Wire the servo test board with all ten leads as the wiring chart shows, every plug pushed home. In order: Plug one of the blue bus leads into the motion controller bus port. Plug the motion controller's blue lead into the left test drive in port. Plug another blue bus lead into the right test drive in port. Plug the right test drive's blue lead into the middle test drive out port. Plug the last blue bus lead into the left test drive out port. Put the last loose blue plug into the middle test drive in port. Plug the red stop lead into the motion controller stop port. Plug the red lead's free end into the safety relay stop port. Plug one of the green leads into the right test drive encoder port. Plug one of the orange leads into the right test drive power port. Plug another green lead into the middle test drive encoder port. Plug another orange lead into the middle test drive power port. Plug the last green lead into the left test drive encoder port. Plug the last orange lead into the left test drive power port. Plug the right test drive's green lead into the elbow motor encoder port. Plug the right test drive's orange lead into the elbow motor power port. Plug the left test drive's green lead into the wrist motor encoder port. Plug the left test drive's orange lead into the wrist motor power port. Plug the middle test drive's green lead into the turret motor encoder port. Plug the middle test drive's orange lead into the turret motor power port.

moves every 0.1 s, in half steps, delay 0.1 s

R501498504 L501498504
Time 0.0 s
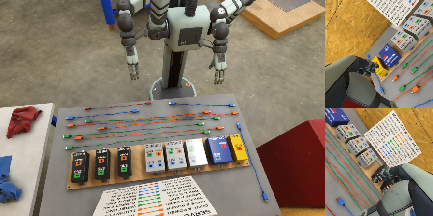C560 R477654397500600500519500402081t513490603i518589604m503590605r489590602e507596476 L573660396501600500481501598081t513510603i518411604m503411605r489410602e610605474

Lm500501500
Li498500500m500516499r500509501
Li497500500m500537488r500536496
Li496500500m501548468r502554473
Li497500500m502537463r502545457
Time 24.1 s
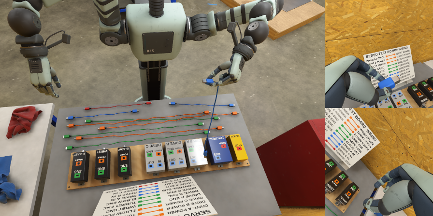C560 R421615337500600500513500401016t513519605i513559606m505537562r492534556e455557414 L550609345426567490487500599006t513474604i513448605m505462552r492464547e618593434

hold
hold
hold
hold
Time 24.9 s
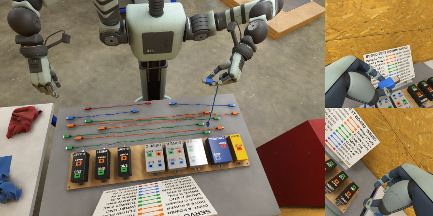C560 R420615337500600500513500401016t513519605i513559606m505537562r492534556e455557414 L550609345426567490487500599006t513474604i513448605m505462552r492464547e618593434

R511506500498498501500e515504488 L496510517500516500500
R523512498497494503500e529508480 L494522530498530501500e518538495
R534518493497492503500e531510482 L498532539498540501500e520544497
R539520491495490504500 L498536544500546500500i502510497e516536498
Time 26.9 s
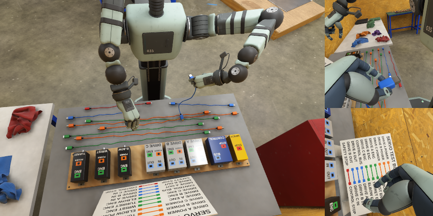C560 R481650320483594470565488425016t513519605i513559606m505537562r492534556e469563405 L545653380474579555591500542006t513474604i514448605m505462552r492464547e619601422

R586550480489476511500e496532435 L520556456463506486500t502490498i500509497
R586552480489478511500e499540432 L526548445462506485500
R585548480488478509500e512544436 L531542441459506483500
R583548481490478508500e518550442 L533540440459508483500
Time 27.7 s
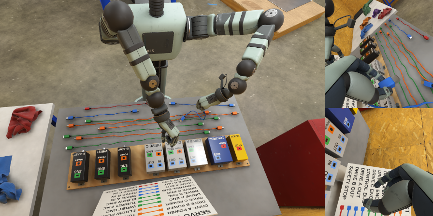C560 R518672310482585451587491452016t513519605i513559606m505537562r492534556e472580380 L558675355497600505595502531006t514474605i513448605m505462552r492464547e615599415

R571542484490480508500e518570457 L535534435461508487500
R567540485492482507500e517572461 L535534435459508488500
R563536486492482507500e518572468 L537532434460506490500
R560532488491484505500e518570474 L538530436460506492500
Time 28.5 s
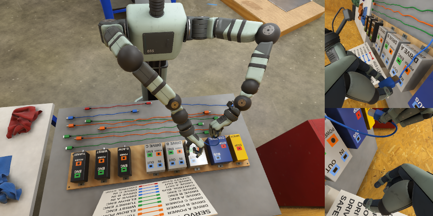C560 R546688302487577437597498477016t513519605i513559606m505537562r492534556e480608366 L575690324509586449598501518006t514474605i513448605m505462552r492464547e615610407

R532516494495490504500e515548499 L532538443465506492500
R524514495496492501500e512544498 L523544453471506492500
R513508499498496501500e508530499 L513548467479504495500t500490497
L504542481487502499500
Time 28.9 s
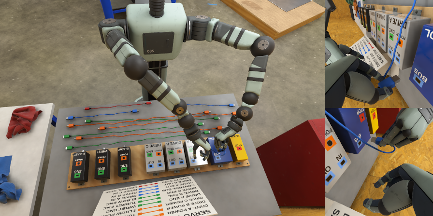C560 R554692300489575434599500484016t513519605i513559606m505537562r492534556e483618365 L582698310510570429599500514006t514474605i513448605m505462552r492464547e614621401

L498526494
R495498504
hold
hold
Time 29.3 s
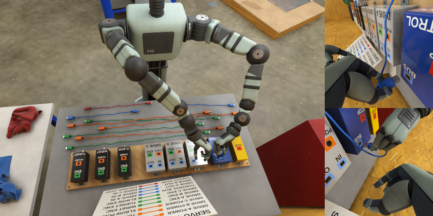C560 R555693299489574434599500484016t513519605i513559606m505537562r492534556e483619365 L583705307509566425599500513006t513474605i513448605m505462552r492464547e612627398

hold
hold
L499498503
R495498504
hold
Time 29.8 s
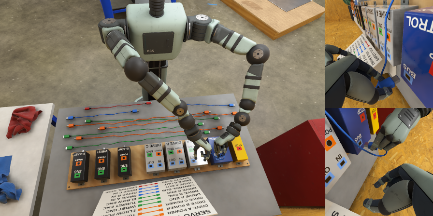C560 R555693299489574434599500484016t513519605i513559606m505537562r492534556e483619365 L583705307509566425599500513006t513474605i513448605m505462552r492464547e612627398

hold
hold
L499506503494500496500
L500514504488498492500
L500518504486498491500
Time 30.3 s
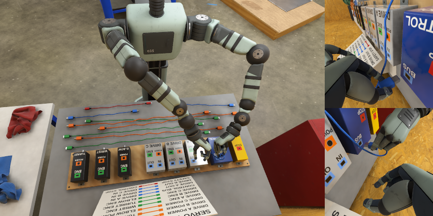C560 R554693299489574434599500484016t513519605i513559606m505537562r492534556e483618365 L583705307510565424599500513006t513474605i513448605m505462552r492464547e612627399

L500514504488498492500
L498508505
L497502503497500499500
hold
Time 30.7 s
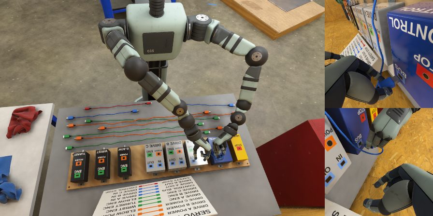C560 R555693299489574434599500484016t513519605i513559606m505537562r492534556e483618365 L583708307514558420599495514006t513474605i513448605m505462552r492464547e612630399

hold
L494496502t499489496i502511496
L494498502t499488496i502512496
L496502501t500488496
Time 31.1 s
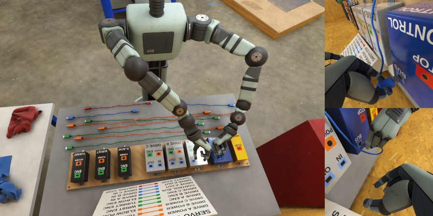C560 R555693299489574434599500484016t513519605i513559606m505537562r492534556e483618365 L583708307514558420599495514006t513474605i513448605m505462552r492464547e612630398

L497506503i502512496
L497508503
L499508503
L498504501
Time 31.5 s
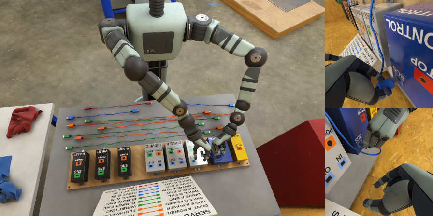C560 R555693299489574434599500484016t513519605i513559606m505537562r492534556e483618365 L583710307514558420599495514006t512474604i513448605m505462552r492464547e612631398

hold
hold
L501508504t503484494i503516494m500500501r500500501
L505514507t504473488i505526487
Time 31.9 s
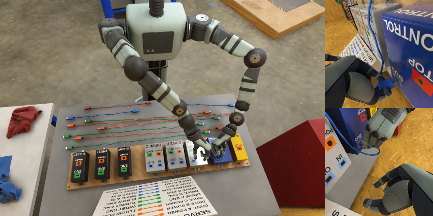C560 R554693300489574434599500484016t513519605i513559606m505537562r492534556e483619365 L583710307514558419599496514006t512474604i513448605m505462552r492464547e612631398

L509518507t506465481i507534480
L511520506i507534479
L509516507i508535479
L508514505r500500499
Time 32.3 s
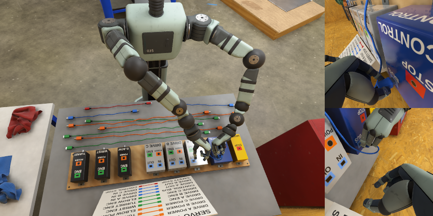C560 R554692300490574434599500484016t513519605i513559606m505537562r492534556e483619365 L584712308513557419599496514004t511472604i513448605m506462553r492464547e612633398

hold
hold
hold
L511518506
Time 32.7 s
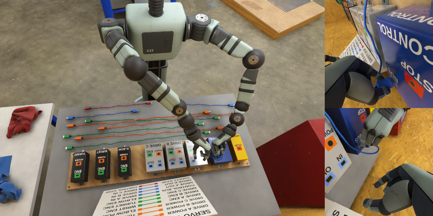C560 R554693300490574434599500484016t513519605i513559606m505537562r492534556e483619365 L584712308513557419599497514004t511471603i513447605m506462553r492464547e612634398

L516524507
L517528506
L520532507
L520534507
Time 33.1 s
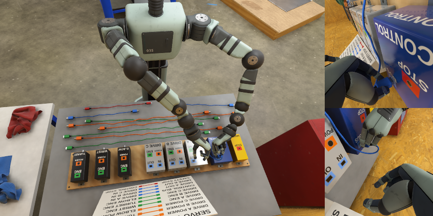C560 R554692300490574434599500484016t513519605i513559606m505537562r492534556e483619365 L584713308513556418599497513003t510470603i513446605m506462553r492464547e611635398

L520536507
hold
L516526509
hold
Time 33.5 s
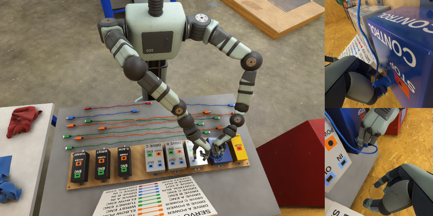C560 R554692300490574434599500484016t513519605i513559606m505537562r492534556e483619365 L585715308512556418599498513001t508466602i512442606m506462553r492464547e611637397

Lt509473485i509541478m500500499
L514524508t507479490i506533486
L508516505t502492497i502512497m500500499
L501506504t501500500i500499500m500500501
L494496502t501500500m500500501
L489488498t501501500
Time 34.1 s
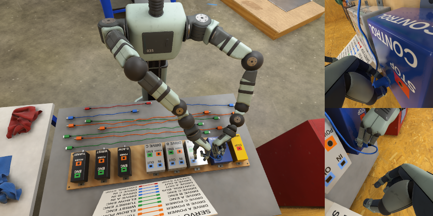C560 R555693300490574434599500485016t513519605i513559606m505537562r492534556e483619365 L585715308514557419599496514004t507467602i512440606m506462553r492464547e611636397

L485482499i500501500
L485484501t499502500i500498500
L489488500t500509500i500495499m500501503r500501502
Lt502513501m500501505r500502505
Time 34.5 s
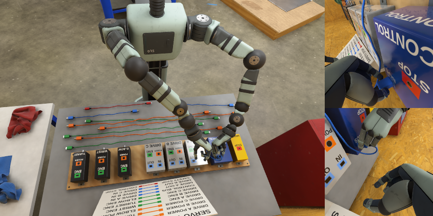C560 R555693300489574434599500484016t513519605i513559606m505537562r492534556e483618365 L584713307514558420599495515009t508473603i512439606m506462553r492464547e611633397

Lt504513501i501498500m500501506r500502506
L499498503t504508501i501500500m500500505r500501505
Lt502502501i500502500m500500504r500500504
Lt501499501r500500503
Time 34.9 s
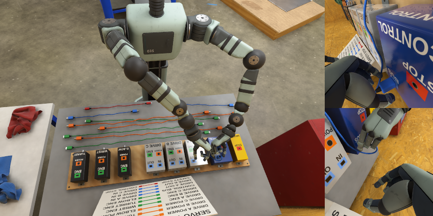C560 R554693299489574434599500484016t513519605i513559606m505537562r492534556e483618365 L583712307514558419599496514023t512485604i513437605m506463560r492466553e611633397

Lt500498500i500501500m500500502
hold
R494496502497496499500 L494490513
R490494502497488497500 L491476533
R486492503496478495500 L485466551507496502500e524464534
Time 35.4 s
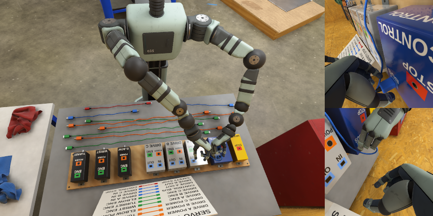C560 R554693299490574434599500485016t513519605i513559606m505537562r492534556e483618365 L583712308514558420599495514020t512484604i513438605m506463562r492466555e612632397

R482490505496470495500 L474462559522492507500e524458534
R478488504495462493500 L462468557537490512500
R475486503495456491500 L458480546548486514500
R472488500494454490500 L457492538558484516500t500498500i500503500
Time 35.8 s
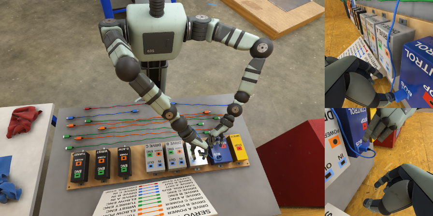C560 R552691300507572431600496507016t513519605i513559606m505537562r492534556e474616362 L578705320515569429598497518020t512484604i513438605m506463562r492466555e616622405

R474488499494452490500 L457496534560482518500t501496499i501505499
R476488499494452490500 L458498535561482519500t502484497i502517496m500500498r500500498
R477486500494454490500 L459500537559484520500t500499500i500501500m499500500r500500501
R477486502495456491500 L457504540560484522500t500492499i500507499m500500499r500500499
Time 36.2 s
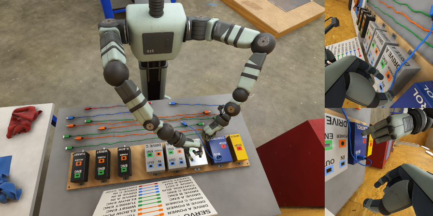C560 R548688299536567435591491540016t513519605i513559606m505537562r492534556e465619358 L570705329512593466595499530012t513479603i514444604m506463562r492466555e612614400

R480488503495458491500 L457508540558482523500t499506502i499492502m500500501r500500501
R481490501495466493500 L456512541557482525500i499495501e483532472
R485492501496474495500 L454516541556482528500
R490494502497482497500 L458524542554484529500
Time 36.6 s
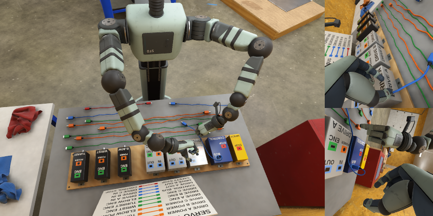C560 R545686300557562447574489566016t513519605i513559606m505537562r492534556e462629357 L560707338496599509591499542012t513478604i513443605m505463562r492466555e608616395

L465534537549484526500
L474542527541486523500
L488550513531490518500
L498542505517494511500
